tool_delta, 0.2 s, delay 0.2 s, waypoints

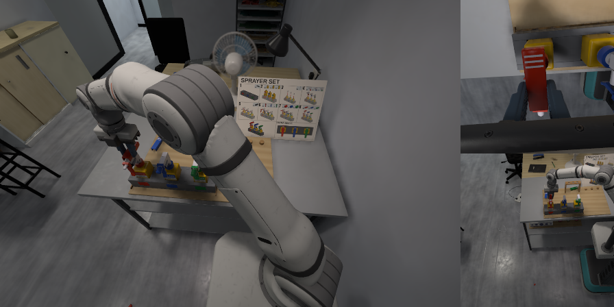R -358 492 397, -7 100 -4, 99 6 -9, 24. Base. Camera 1489, 0 78 63, 100 0 0

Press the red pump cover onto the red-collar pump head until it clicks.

R500500514493506500476 B501500500
